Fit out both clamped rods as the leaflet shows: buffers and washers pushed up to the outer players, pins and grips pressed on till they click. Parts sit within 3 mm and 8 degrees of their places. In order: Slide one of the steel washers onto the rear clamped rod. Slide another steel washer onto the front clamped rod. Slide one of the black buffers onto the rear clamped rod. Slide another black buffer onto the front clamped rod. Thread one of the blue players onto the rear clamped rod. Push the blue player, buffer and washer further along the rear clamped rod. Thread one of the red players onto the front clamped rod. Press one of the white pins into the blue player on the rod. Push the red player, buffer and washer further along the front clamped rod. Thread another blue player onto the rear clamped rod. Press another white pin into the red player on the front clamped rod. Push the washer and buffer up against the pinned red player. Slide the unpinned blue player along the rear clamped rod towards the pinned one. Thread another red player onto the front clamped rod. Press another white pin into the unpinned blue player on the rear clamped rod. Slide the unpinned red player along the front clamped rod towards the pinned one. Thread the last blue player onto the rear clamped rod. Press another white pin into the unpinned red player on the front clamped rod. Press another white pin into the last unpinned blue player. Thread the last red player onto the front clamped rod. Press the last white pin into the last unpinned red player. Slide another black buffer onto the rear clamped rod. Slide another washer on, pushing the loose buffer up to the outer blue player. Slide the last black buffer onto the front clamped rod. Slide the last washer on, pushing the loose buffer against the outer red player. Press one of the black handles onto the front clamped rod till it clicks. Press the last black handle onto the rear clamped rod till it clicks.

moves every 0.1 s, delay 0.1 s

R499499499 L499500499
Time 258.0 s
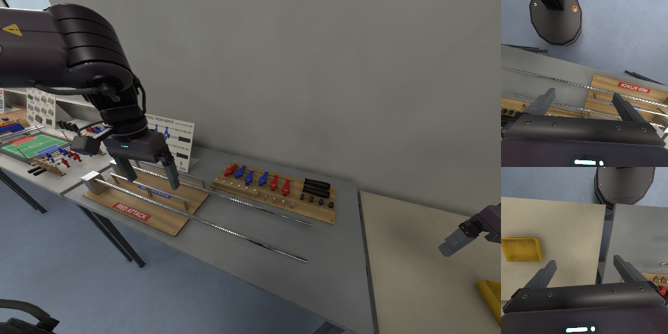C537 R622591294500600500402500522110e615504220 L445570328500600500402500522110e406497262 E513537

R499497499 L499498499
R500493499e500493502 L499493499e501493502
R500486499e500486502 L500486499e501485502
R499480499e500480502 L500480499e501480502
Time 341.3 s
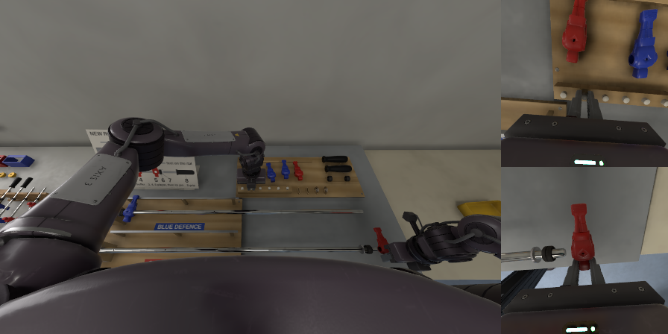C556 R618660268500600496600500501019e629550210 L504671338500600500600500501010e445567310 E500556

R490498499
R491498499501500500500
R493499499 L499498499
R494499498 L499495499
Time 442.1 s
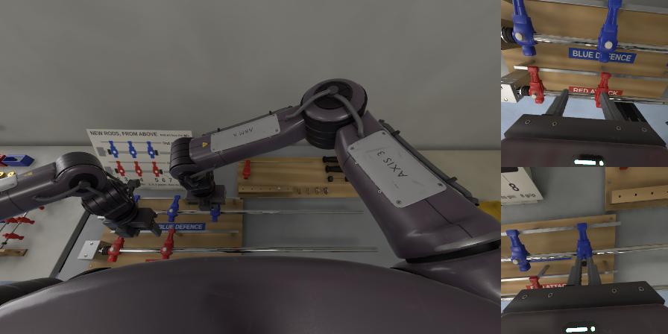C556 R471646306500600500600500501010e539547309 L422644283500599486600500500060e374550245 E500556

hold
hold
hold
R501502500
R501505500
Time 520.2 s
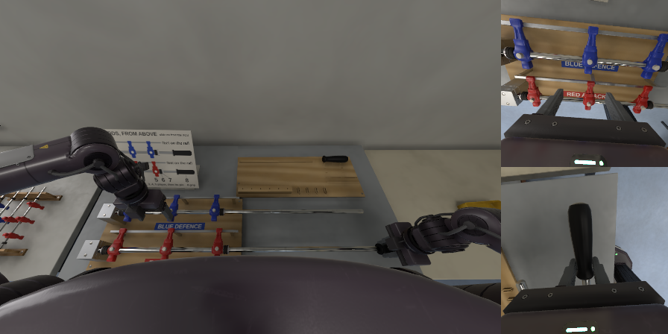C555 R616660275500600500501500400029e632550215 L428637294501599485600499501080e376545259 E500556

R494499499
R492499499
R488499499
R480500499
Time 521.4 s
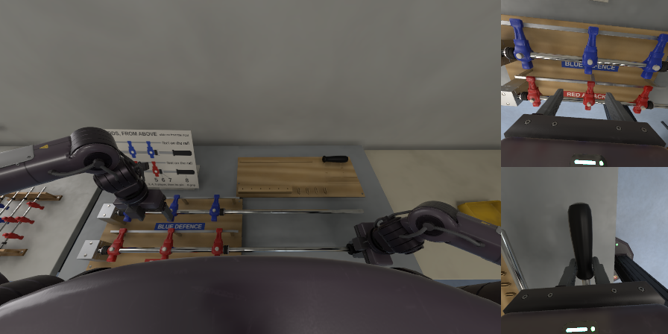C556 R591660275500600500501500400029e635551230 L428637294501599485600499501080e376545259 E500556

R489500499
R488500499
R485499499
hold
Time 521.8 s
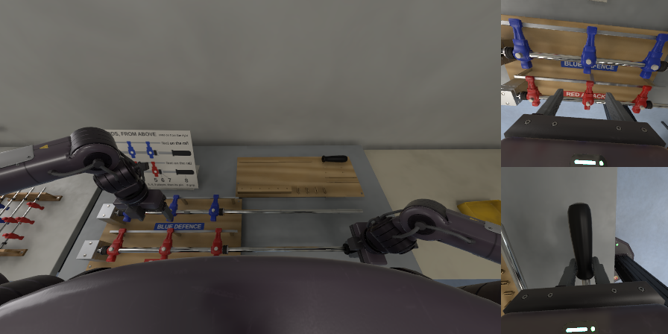C555 R588660275502600500501500400029e634551235 L428637294500599485600500501080e374545259 E500556

R487499498
hold
hold
R492499499
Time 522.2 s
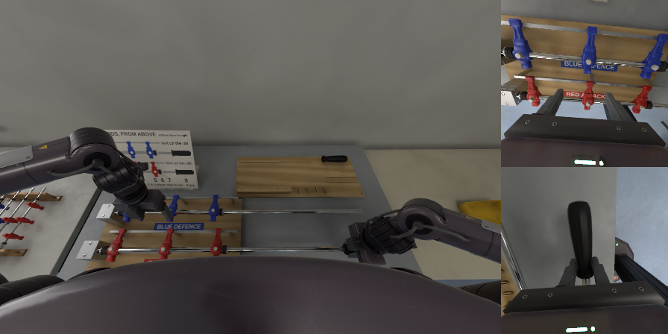C556 R587660275503600500501500400029e634551235 L427637294500599485600500501080e374545258 E500556

R496499499
R500499499
R504499499
R504499499
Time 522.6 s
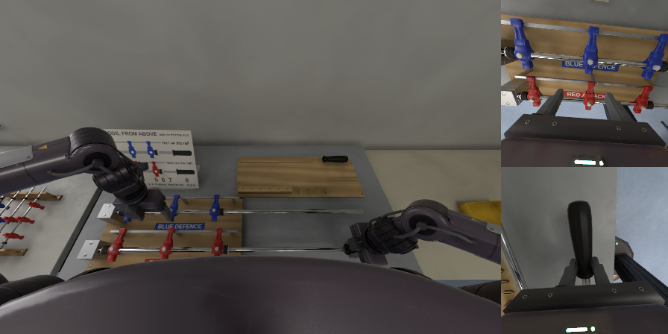C555 R589660275500600500501500400029e635551232 L428637294501599485600499501080e376545258 E500556

hold
hold
R502499499
R501499499500500499514
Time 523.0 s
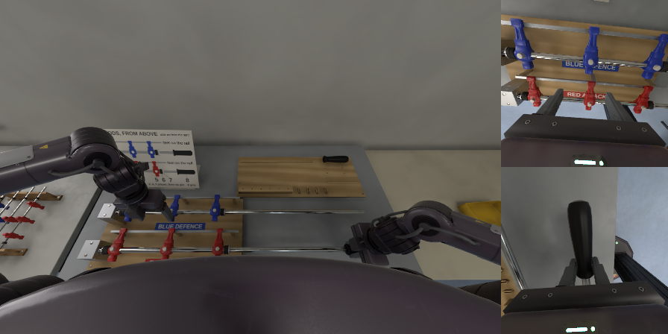C556 R589660275500600500501500400029e636551231 L428637294501599485600499501080e376545258 E500556

hold
R501499499
hold
R501500500501500500500
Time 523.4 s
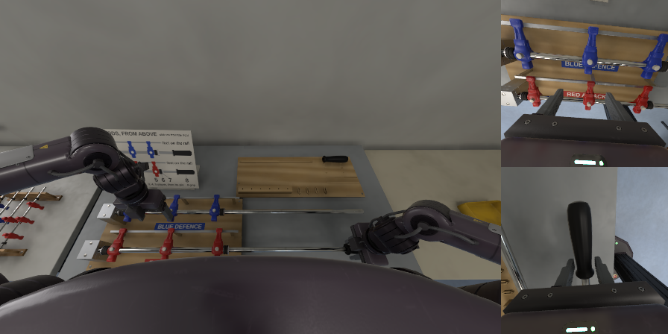C555 R589660275500600499501499400043e635551232 L428637294501599485600499501080e376545259 E500556

R500500500
R500498499
R500489499
R500479500
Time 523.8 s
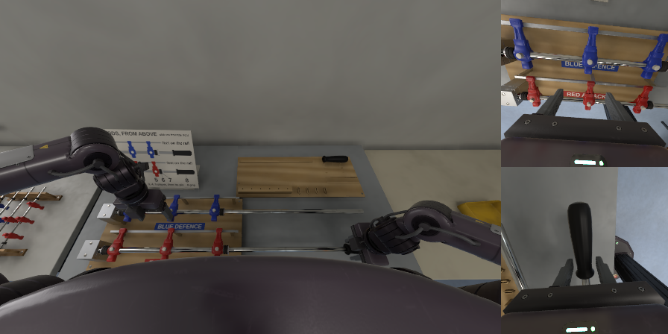C556 R589658275500600500501500400043e635550230 L428637294501599485600499501080e376545258 E500556

R500472506
R501471514
R503481530502500500500
R505493544504500500500
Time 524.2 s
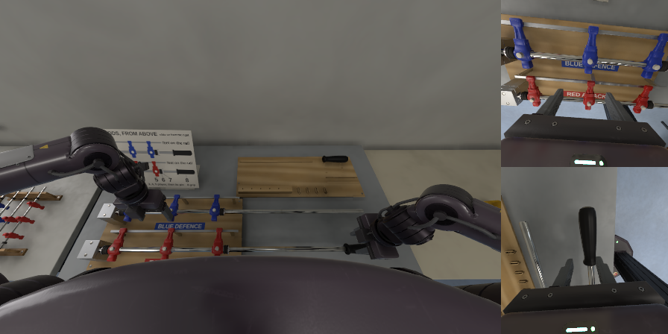C555 R590648283500600502501502400043e635550231 L428637294501599486600499501080e376545259 E500556

R506499550504500500500
R506500552504500500500
R505501551504500500500
R505501550504500500500
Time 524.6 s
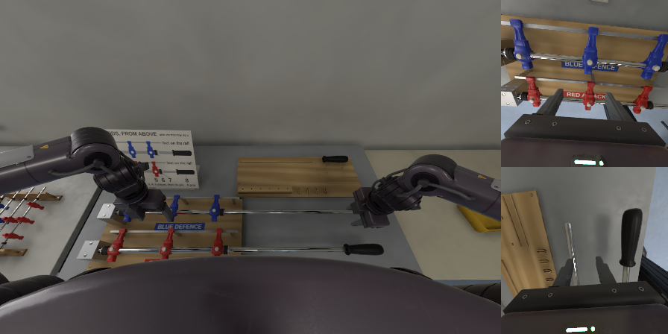C556 R592648305500600507501507400043e635551246 L428637294501599485600499501080e376545258 E500556

R506501550504500500500
R506501551505500500500
R505503551505500500500e491498535
R506504551505500499500
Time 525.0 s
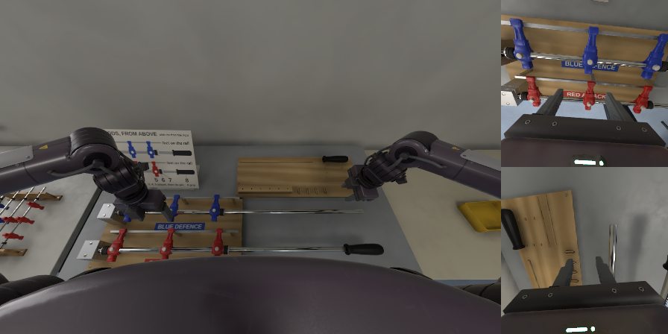C556 R595649328499599513501513401043e632551261 L428637294501599486600499501080e376545258 E500556

R506504551505500499500
R506506550504500500500
R505507550504500500500
R505507550505500500500
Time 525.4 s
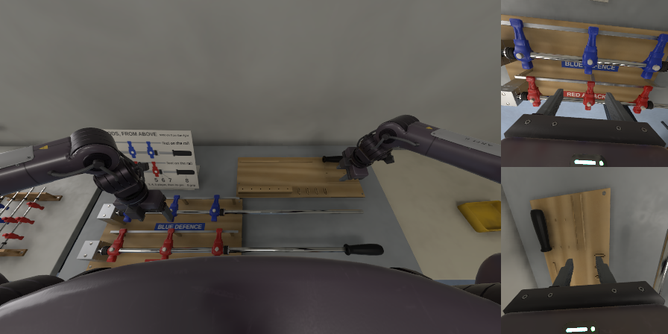C556 R597652351500598519501519402043e625553276 L428637293501599485600499501080e376545258 E500556

R506507550505500500500
R506507550505500500500
R505509546504500500500e471508533
R504511540504500499500
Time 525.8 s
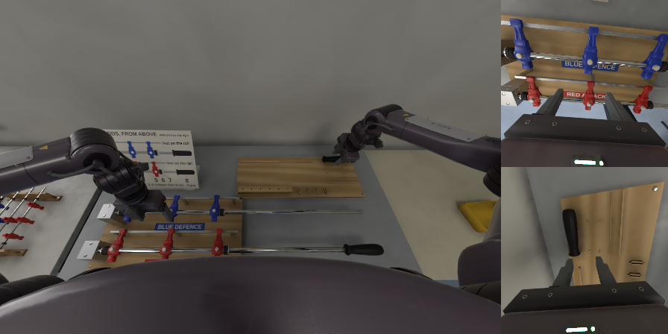C556 R600656373499597525501525403043e614556289 L428637293501599485600499501080e376545258 E500556

R503513526
R502516510
R501510502
hold
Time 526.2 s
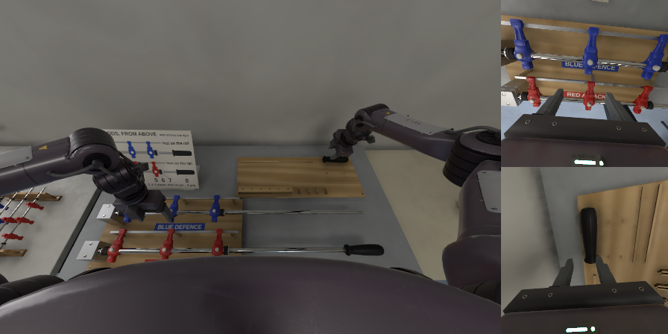C556 R600662380500596527501527404043e608560295 L428637293501599485600499501080e376545257 E500556

hold
hold
R500509499
R501518499
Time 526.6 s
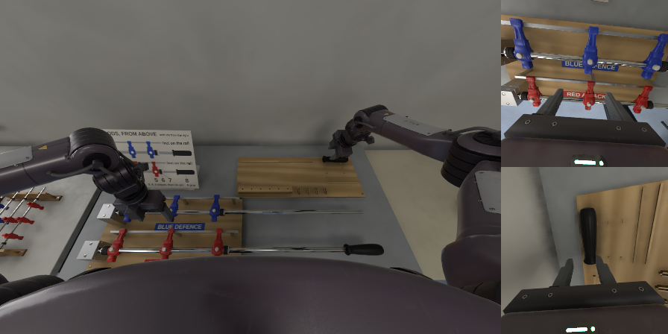C556 R600663381500596527501527404043e607561295 L428637293501599485600499501080e376545258 E500556

R500523498
R500523499
R500518498
R500511498
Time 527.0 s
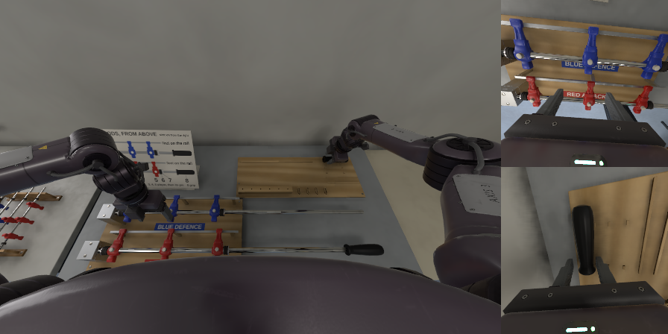C556 R600673380500596527501527404043e603567297 L428637293501599485600499501080e376545257 E500556

hold
hold
R500499499501500500472
hold
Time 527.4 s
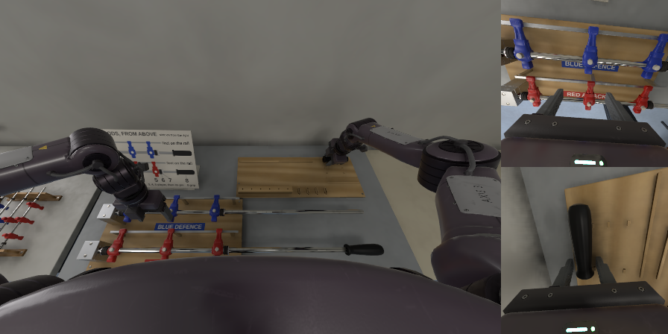C556 R601675380500596528501528404043e603568297 L428637293501599485600499501080e376545257 E500556

hold
hold
hold
hold
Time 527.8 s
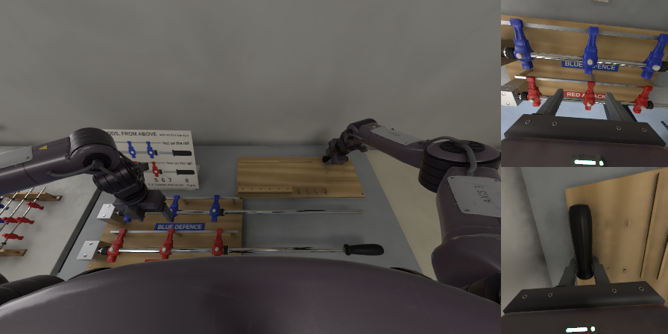C556 R601675380500596528501528404029e603568296 L428637293501599485600499501080e376545258 E500556

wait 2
R500492499
R500482498
R501471495
R503467490499500500500
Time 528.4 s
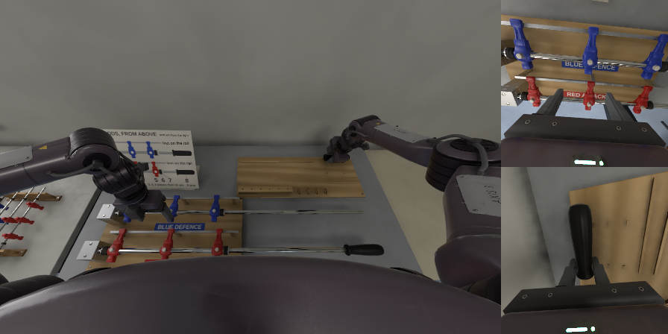C556 R601668380500596528501528404029e607564294 L428637293501599485600499501080e376545257 E500556

R509473477497500501500
R514485463494500501500e521485482
R518494454493500500500e522488478
R519498451493500500500e521491477
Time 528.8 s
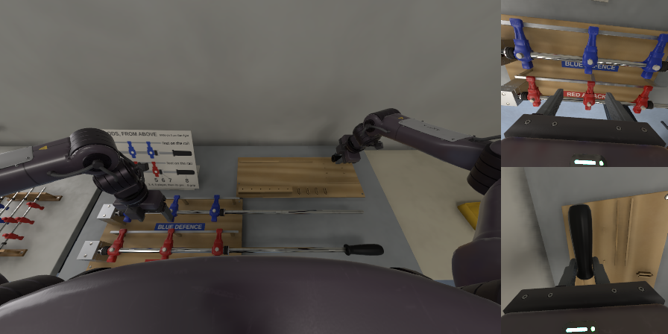C556 R606660366500598522501522402029e618557286 L428637293501599485600499501080e376545258 E500556

R519500449493500500500
R519499450493500500500
R519499450493500500500
R519499450493500500500
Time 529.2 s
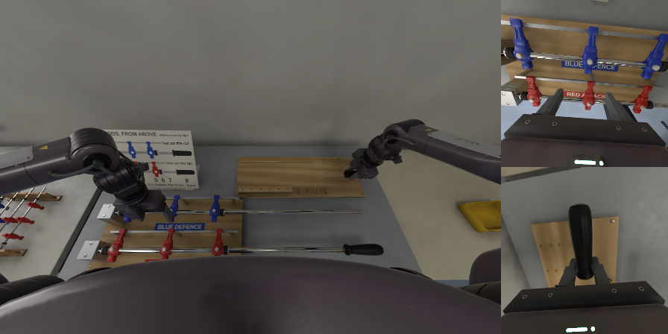C556 R615660344500599511501511401029e627554272 L428637293501599485600499501080e376545258 E500556

R519499450493500500500
R518499450493500500500
R514499450494500500500
R509499450496500500500
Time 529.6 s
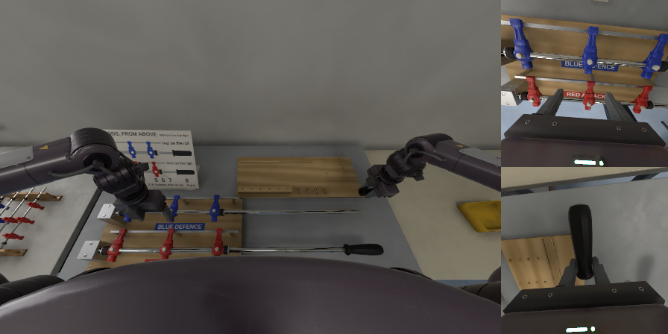C556 R623660323500600502501502400029e632553258 L428637294501599485600499501080e376545258 E500556

R503499456
R497499466
R493499480
R490499491
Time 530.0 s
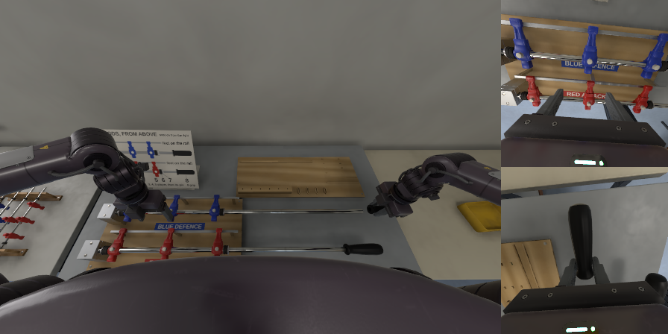C555 R622660309500600500501500400029e635552247 L428637294501599486600500501080e376545259 E500556

hold
R497499499
hold
hold
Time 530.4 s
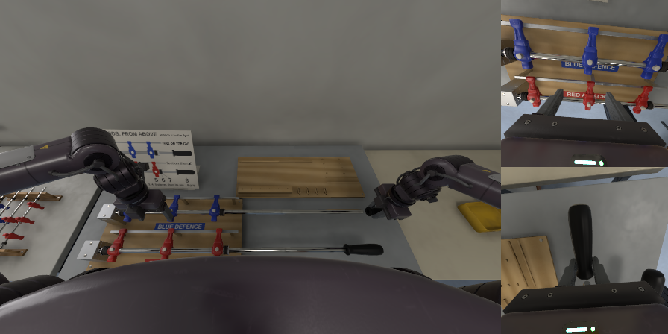C556 R621660308500600500501500400029e635552246 L428638294501599485600499501080e376545258 E500556

hold
hold
hold
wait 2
R494499499
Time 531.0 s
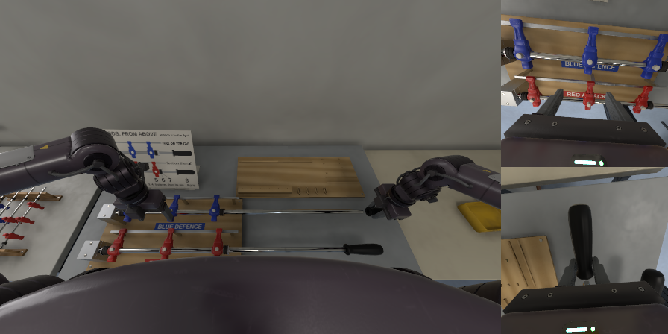C556 R621660308500600500501500400029e635552246 L428638294501599485600499501080e376545258 E500556

R488499499500499500500
R487499499
R490499499
R493499499
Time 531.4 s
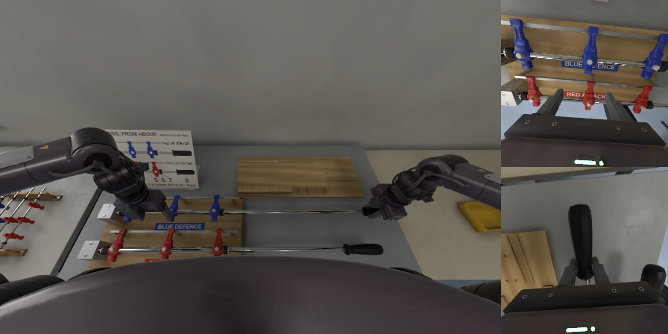C556 R616660308500600500502500400029e635552247 L428638294501599485600499501080e376545258 E500556

R494499499
R492499499
R488499499
R480499499
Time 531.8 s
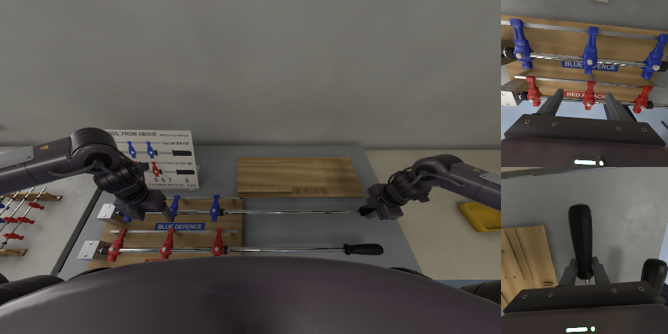C556 R613660308500600500502500400029e635552248 L428637294501599485600500501080e376545258 E500556

R473499499
R470499499
R470499499e497501517
R471500499e496499519
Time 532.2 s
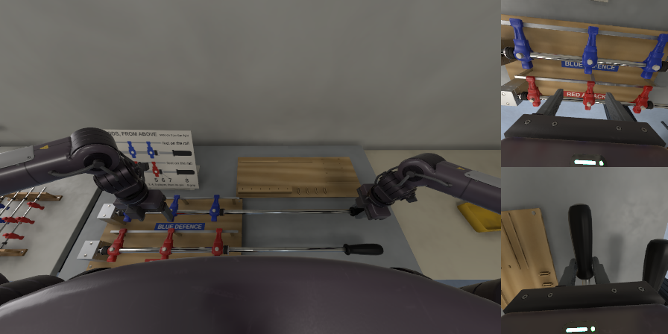C556 R602660308500600500502500400029e634553253 L428638294501599485600499501080e376545258 E500556

R472499499
R478499499
R485500499
R488500499
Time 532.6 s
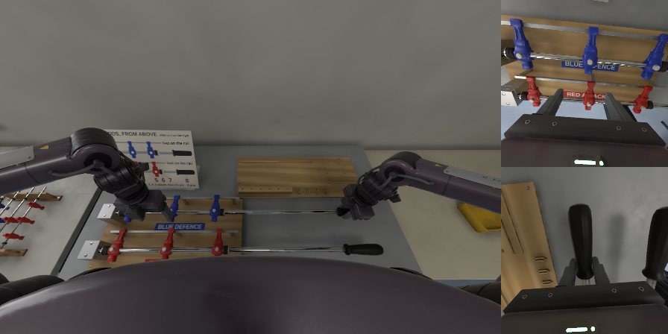C556 R591660307500600500502500400029e632553259 L428638294501599485600499501080e376545258 E500556

R489499499
R488499499
R485499499
R485499499
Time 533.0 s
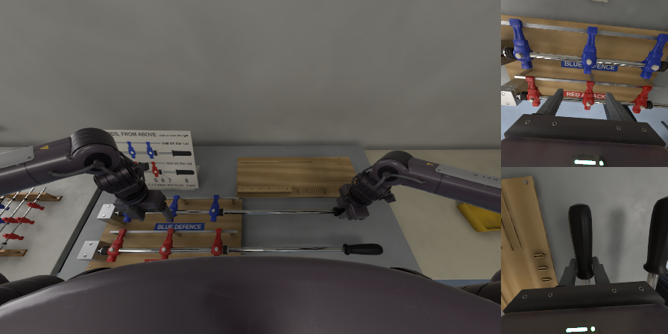C556 R588660308502600500501500400029e630554262 L428637294500599485600500501080e374545258 E500556

hold
hold
hold
R491499499
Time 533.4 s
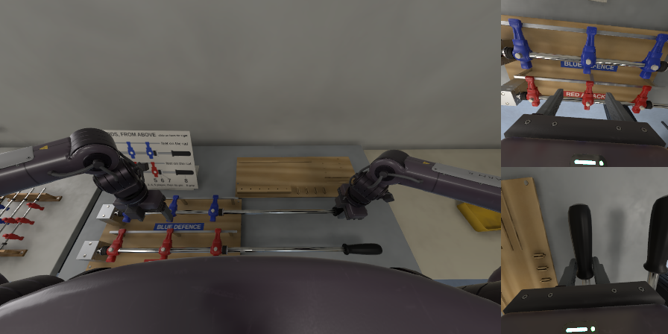C556 R588660308503600500501500400029e630554262 L427637294500599485600500501080e374546258 E500556

R495499499
R500499499
R504500499
hold
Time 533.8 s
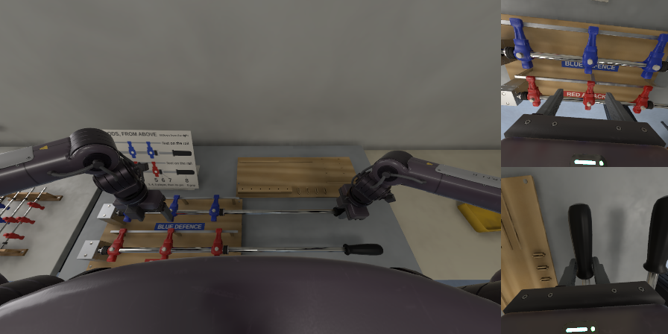C556 R589660307500600500501500400029e632553259 L428638294501599485600499501080e376545258 E500556

R504500500
hold
hold
R502500500
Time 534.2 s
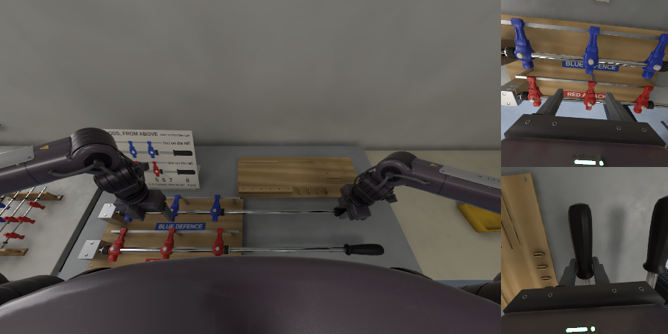C556 R590660307499600500501500400029e633553259 L428638294501599485600499501080e376545258 E500556

R501500500500500499514
hold
hold
hold
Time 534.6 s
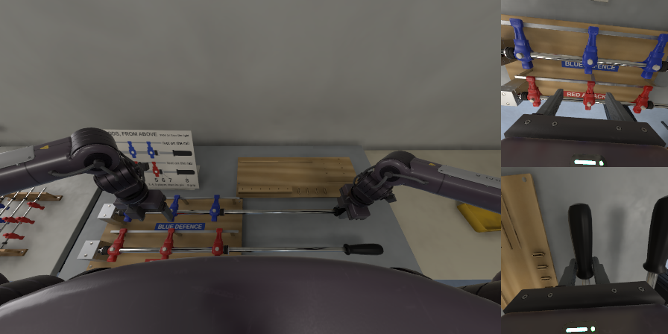C556 R589660308500600500501500400031e632553260 L428638294501599485600499501080e376545258 E500556

hold
R500499498
R500498498
R500492499
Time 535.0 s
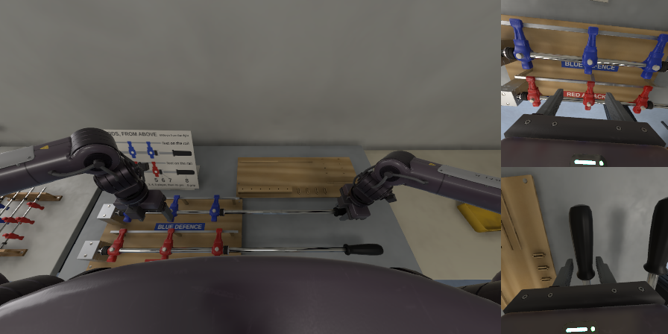C556 R590660307500600500501500400043e632553259 L428638294501599485600499501080e376545258 E500556

R500483499
R501473500
R504465501500500500540
R508462503500500500540
